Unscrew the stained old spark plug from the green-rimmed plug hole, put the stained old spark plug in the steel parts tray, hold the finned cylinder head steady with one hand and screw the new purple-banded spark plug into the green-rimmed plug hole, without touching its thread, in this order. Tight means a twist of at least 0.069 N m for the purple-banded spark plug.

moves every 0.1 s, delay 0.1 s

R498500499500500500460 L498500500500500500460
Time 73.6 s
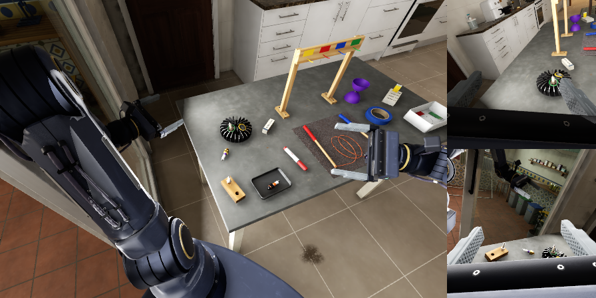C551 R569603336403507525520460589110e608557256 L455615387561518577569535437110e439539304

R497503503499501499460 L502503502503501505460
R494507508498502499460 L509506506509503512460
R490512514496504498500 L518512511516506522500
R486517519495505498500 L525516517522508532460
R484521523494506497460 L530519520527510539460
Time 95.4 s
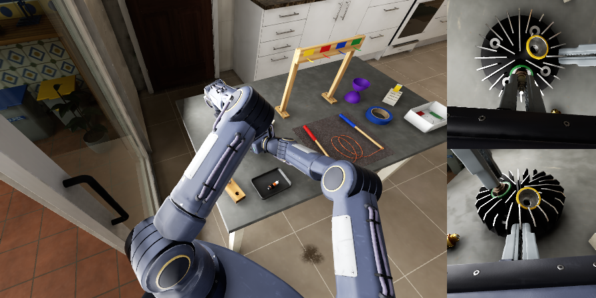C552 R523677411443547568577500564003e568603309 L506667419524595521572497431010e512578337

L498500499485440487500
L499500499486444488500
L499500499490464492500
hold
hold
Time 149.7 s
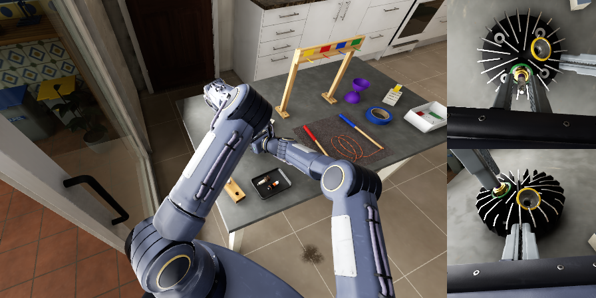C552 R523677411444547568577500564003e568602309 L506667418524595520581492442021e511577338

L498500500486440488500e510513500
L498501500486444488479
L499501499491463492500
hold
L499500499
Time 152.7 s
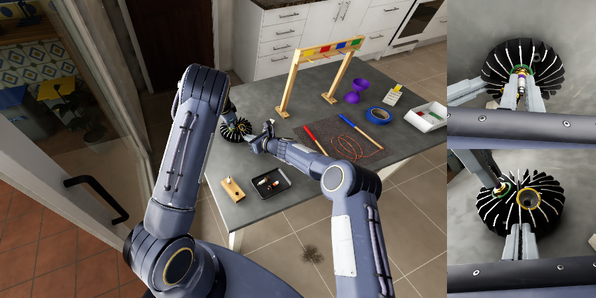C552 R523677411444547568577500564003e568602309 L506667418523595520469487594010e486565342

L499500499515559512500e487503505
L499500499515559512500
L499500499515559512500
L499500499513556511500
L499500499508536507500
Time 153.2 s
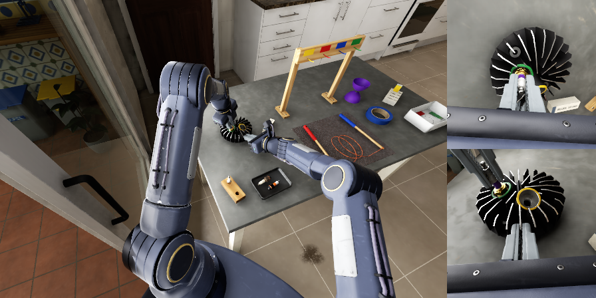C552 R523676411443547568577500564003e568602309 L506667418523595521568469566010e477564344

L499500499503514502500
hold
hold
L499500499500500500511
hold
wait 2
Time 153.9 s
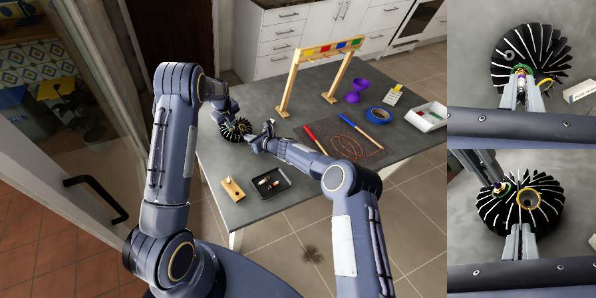C552 R523676411443547568577500564003e568602309 L506667418523595521577469556010e476564344

hold
hold
L498500500499496499500
L498500500494477494500e513504501
L499500499489455490500
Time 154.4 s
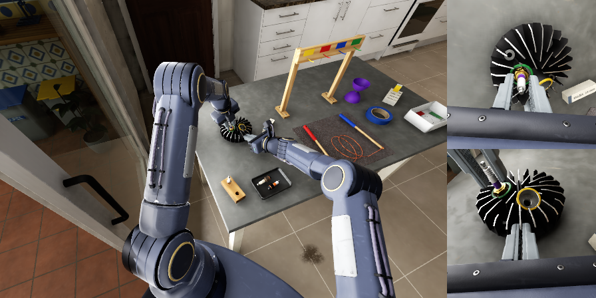C552 R523676411443547568577500564003e568602309 L506667419523595520573469561021e476564344

L500500499486444488500
L499501499485441487500
L498500500486441487500
L498500499485440488500e524507498
L499500499485441488500
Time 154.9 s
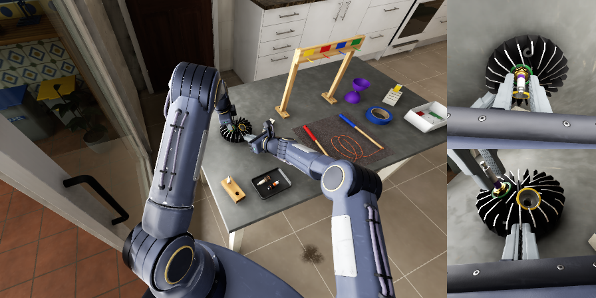C552 R523676411444547568577500564003e568602309 L506667418523595520470487594021e486565342

L499501500485440487500
L499500500486441487500
L499500499485440487500e522510499
L499500499485441487500
L498501499485441488500
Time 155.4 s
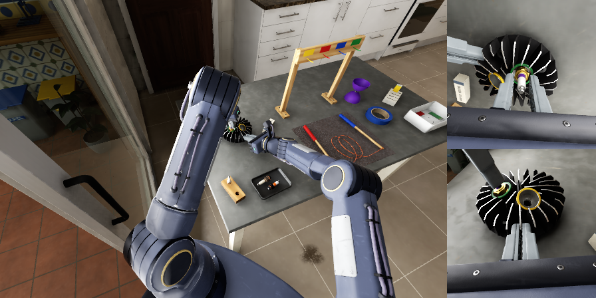C552 R523677411444547568577500564003e568602309 L506667418523595520405517528021e493567341

L498500499485441487500e519512499
L499500499486441487500
L499500500486440487500
L499501500485441488500
L498500499485442487500e516514500
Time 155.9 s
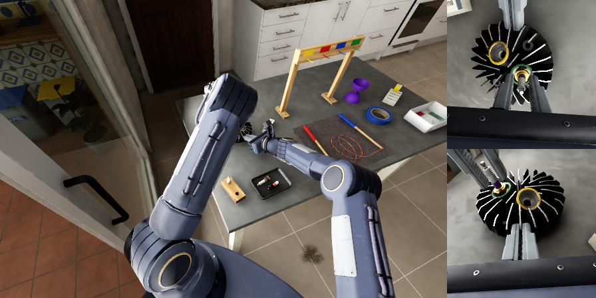C552 R523677411444547568577500564003e568602309 L506667419523595521439531427021e502570339

L498500499486441487500
L499500499486440487500
L499501500485441487500
L499501500485440487500e513515500
L498500500485440487500
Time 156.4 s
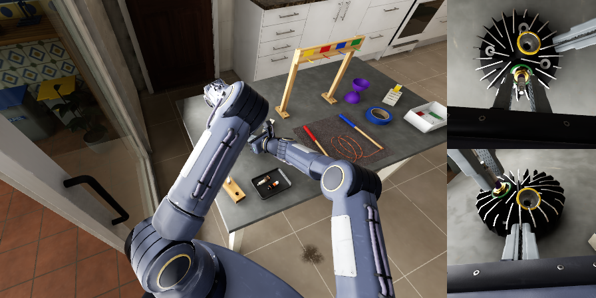C552 R523677411444547568577500564003e568602309 L506667419524595520550506414021e509575338

L499500499485440487500
L498500499485440487500e510513500
L499500499485441488500
L499500499486444488479
L499500500491463492500
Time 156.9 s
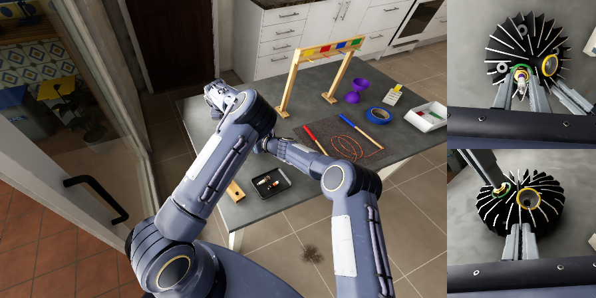C552 R523676411444547568577500564003e568602309 L506667418524595520597475502021e513579337

hold
L498500500500497500500
hold
hold
L499500499501504501500
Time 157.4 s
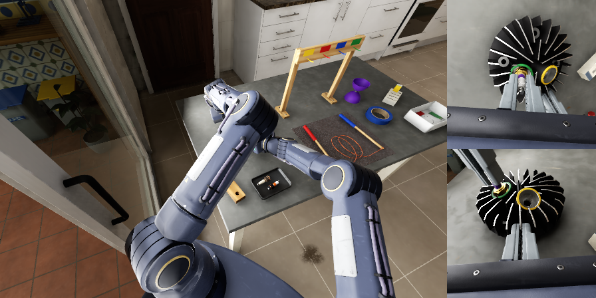C552 R523676411444547568577500564003e568602309 L506667418523595520595473516010e513579337

L499500499506524505500e500503502
L499500499511546509500
L499500499514557512500e495499503
L498500499515559512500
L498500499515559512500e494498504
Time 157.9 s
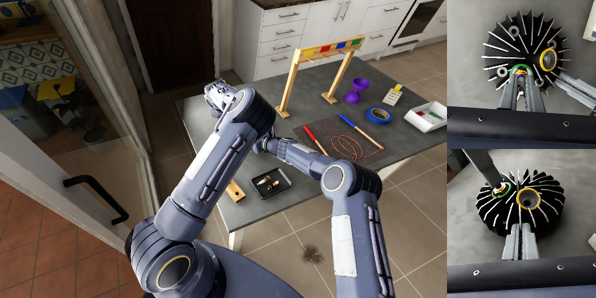C552 R523676411443547568577500564003e568602309 L506667418523595521581493442010e511576338

L498500499515559512500
L499500500514559512500
L499500500514559512500
L499500499515561513500e491497504
L498500500515561512500
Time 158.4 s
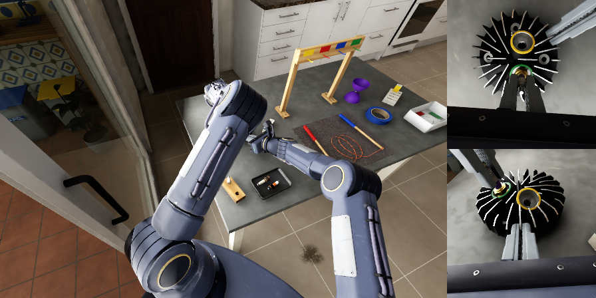C552 R523677411444547568577500564003e568602309 L506667419523595520499521402010e507573339

L498500500515559512500e491498504
L498500500515559512500
L499500500515560513500
L499500499515560513500
L499500499515560512500e489498505
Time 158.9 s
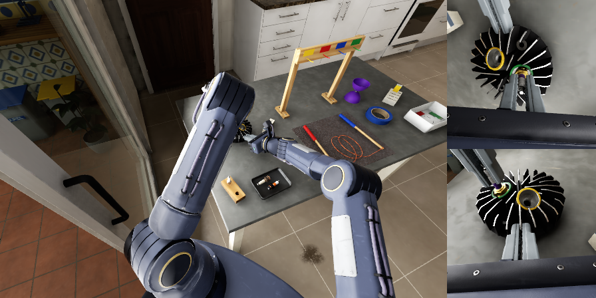C552 R523676411444547568577500564003e568602309 L506667419523595520412529463010e500569340

L499500500515559512500
L499500500515560513500
L499500500515560512500
L499500499515559512500e487500505
L499500499515560512500
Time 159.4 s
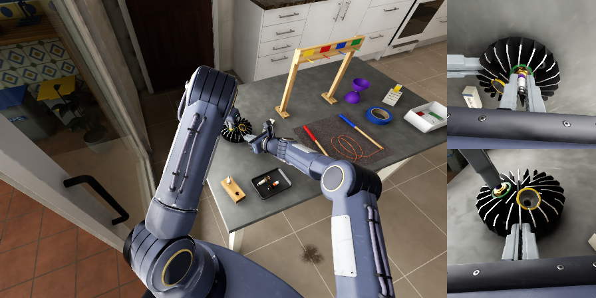C552 R523677411444547568577500564003e568602309 L506667419523595520425504566010e492566341

L499500499515559512500
L499500499515559512500
L499500499515560512500e487503506
L499500499514559512500
L499500499514559512500
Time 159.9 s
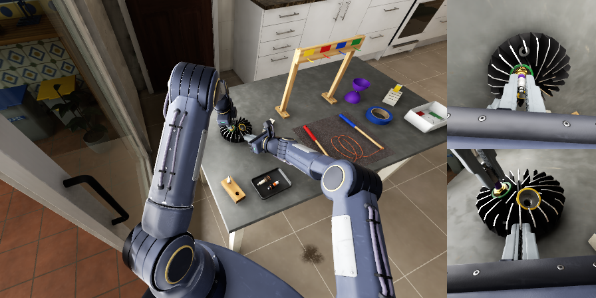C552 R523676411443547568577500564003e568602309 L506667418523595521523474594010e483564343

L499500499514556511500
L499500499509536507500
L499500499503514502500
hold
hold
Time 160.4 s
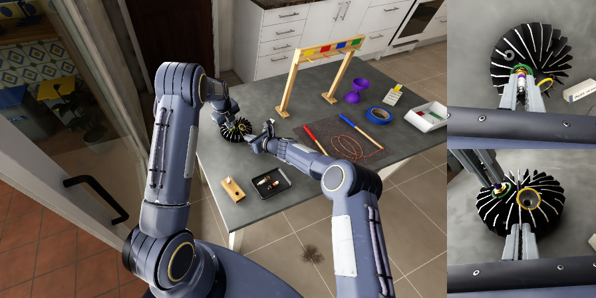C552 R523676411443547568577500564003e568602309 L506667418523595521577469556010e476564344

L499500499500500500511
hold
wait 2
L498500500499496499500
L498500500494477495500
L499500499489457490500e519505500
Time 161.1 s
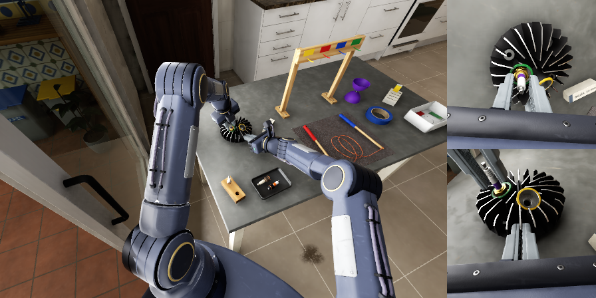C552 R523676411444547568577500564003e568602309 L506667419523595521574469560021e477564344

L499500499487445488500
L499501500486444488500
L498501500486443488500
L498500500486442488500
L499500499486443488500e523507498
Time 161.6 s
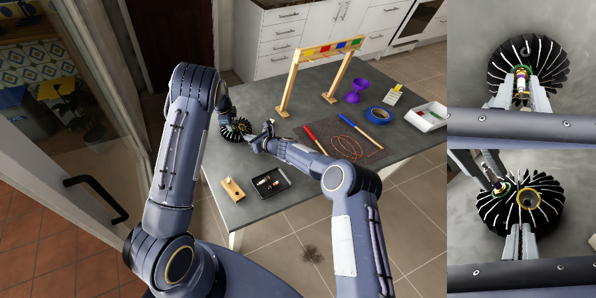C552 R523676411444547568577500564003e568602309 L506667419523595520495480598021e484565343

L499500499486443487500
L499501499486443487500
L498502499486444488500
L499501500486443488500e522512499
L499501500486443488500
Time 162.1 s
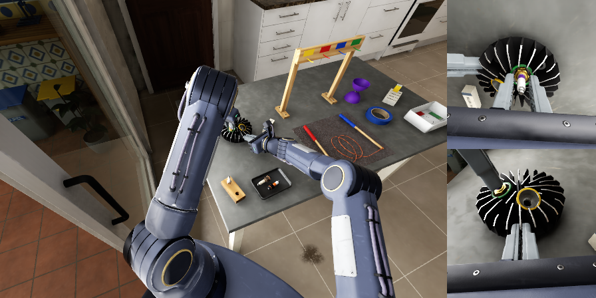C552 R523677411444547568577500564003e568602309 L506667418523595521412511547021e493567341

L500501500486442487500
L499502500486443487500
L499502500486444488500e518514500
L499502499485443488500
L500501499486444488500
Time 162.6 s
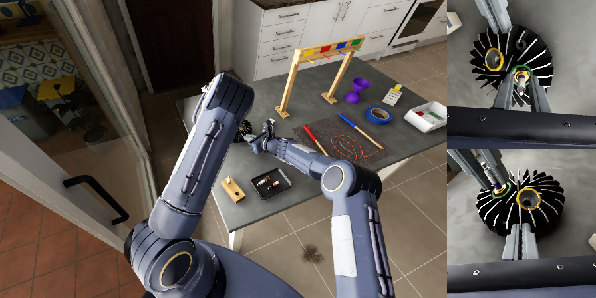C552 R523677411444547568577500564003e568602309 L507668419523595520428531438021e503572340

L498501500486443488500e514514500
L499502500487444488500
L499502500487443488500
L499502499486443487500e512514500
L499501499486444487500
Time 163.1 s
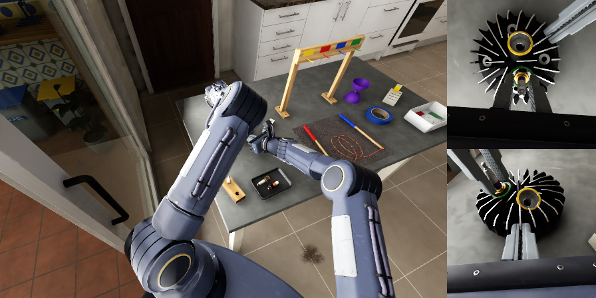C552 R523677411444547568577500564003e568602309 L507669419523595521523515404021e508576339

L499501500486443488500
L499500500487448489479
L499500500492467493500
L498500499497487497500e506508501
hold
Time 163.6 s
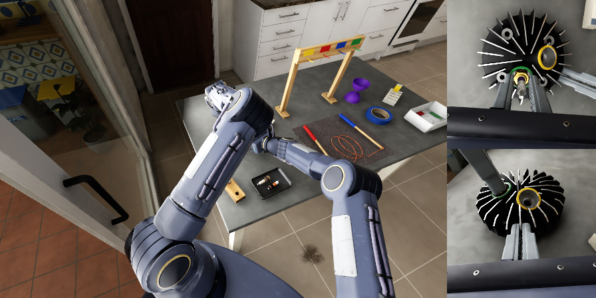C552 R523676411444547568577500564003e568602309 L507669419523595520586489450021e511579338

hold
hold
hold
hold
L499500500501504501500
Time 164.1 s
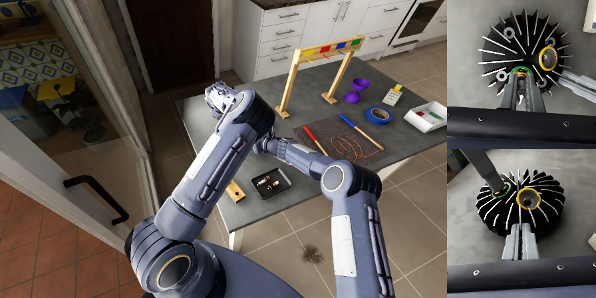C552 R523677411444547568577500564003e568602309 L507669419523595520586489451010e512579338

L499500500506523505500
L499500500511545509500
L499500500514557512500e493498504
L499500500515558512500
L499500500515560512500
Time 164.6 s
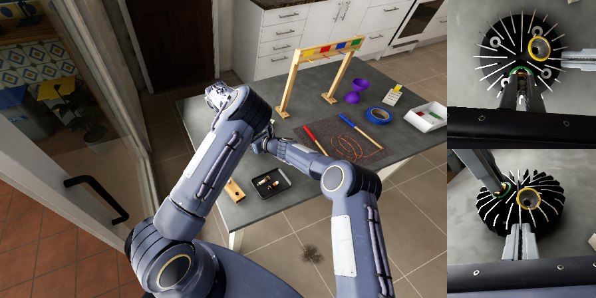C552 R523677411444547568577500564003e568602309 L507669419523595520540510409010e509576339

L499500500514558512500e492498504
L499500500515560512500
L499500500515559512500
L499500500514555511500e491499504
L499501500513552511500
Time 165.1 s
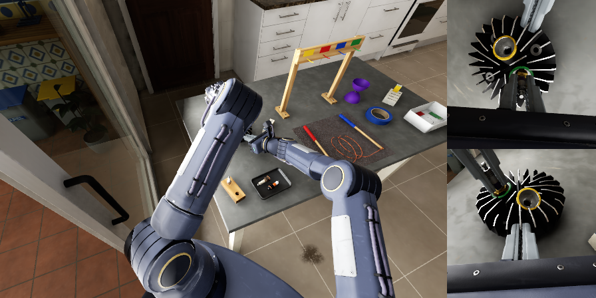C552 R523677411444547568577500564003e568602309 L507669419523595521447530420010e504573340

L499501500512550511500
L499502500512548510500
L499502500511545509500
L500503500510543509500e494503505
L500504499510541508500
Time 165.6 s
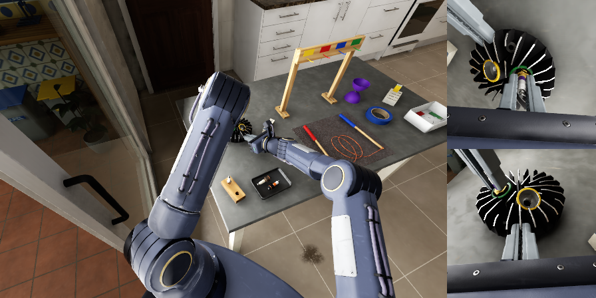C552 R523676411444547568577500564003e568602309 L507669419523595520403524497011e498570341

L500505499509538507500
L500506499509535507500
L499506500508534507500e497506505
L499507500507531506500
L499507500507531507500
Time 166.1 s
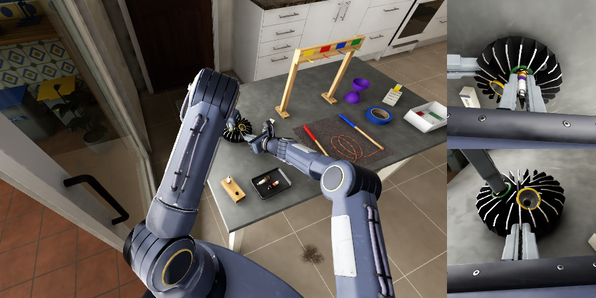C552 R524677412444547568577500564003e568602309 L507669420523595521421506561011e493568343

L499507500507529506500
L499507500506526505500
L498507500506523505500
L499507500505521504500
L499507500503513503500
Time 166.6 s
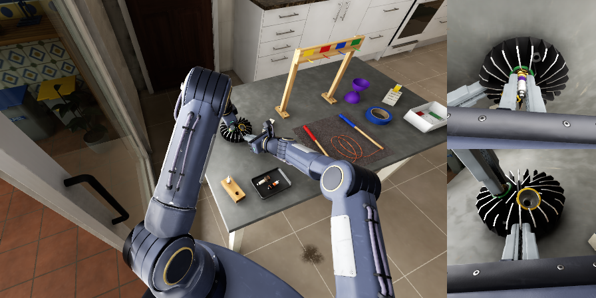C551 R523677412444547568577500564003e567602309 L508670420523595521459490591011e489568344

hold
hold
L498503499
R499501499500500500510 L497499498500500500510
R499501499500500500506 L496498498500500500508
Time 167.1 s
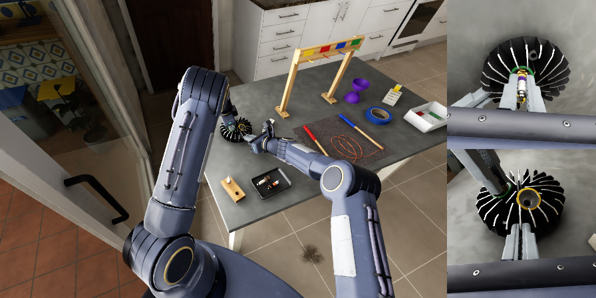C552 R523676412443547568577500564003e568602309 L507670419523595521471487595010e487567344

hold
L497498498
R500499497 L498498498
R505493492 L496489497
R511485485500500500523 L493476494500499500512
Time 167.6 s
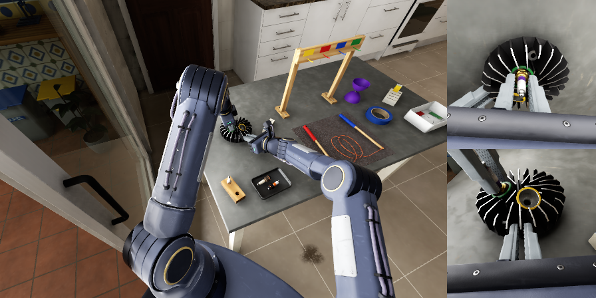C552 R523677411443547568577500564007e568602309 L507669419523595521471487595018e487566343

R514477480 L490463490e499481485
R516474478 L489457487e497478481
R516468478 L489456483e495476479
R516464479 L491459481e495477478
R511469482 L493468483e497483483
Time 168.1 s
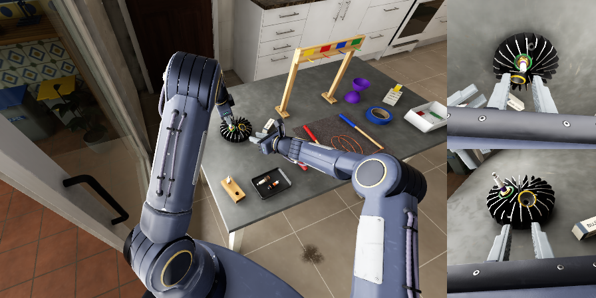C552 R532663401444547568577500564030e581584300 L502649413523595521470486594030e483551330

R508481487500500500500 L495479489
R503491494 L496490494
R500496498
hold
hold
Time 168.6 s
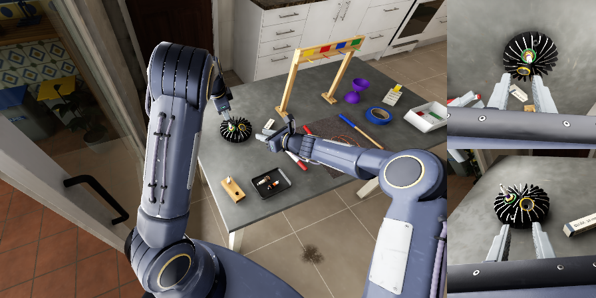C552 R536656397444547568577500564030e583578297 L501641409523595521470486594030e481548327

hold
hold
hold
hold
hold
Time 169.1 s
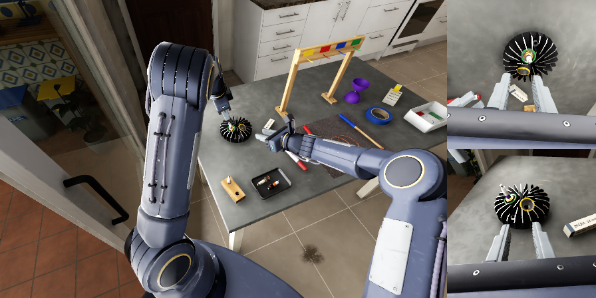C552 R535655397443547568577500564030e583578297 L501641409523595521470487594030e481548327

hold
hold
hold
hold
hold
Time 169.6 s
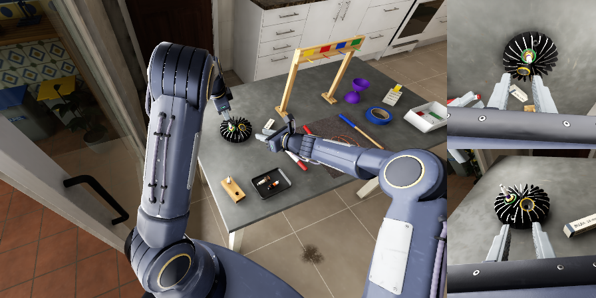C552 R535655397443547568577500564030e583578297 L501641409523595521470487594030e481548327

done
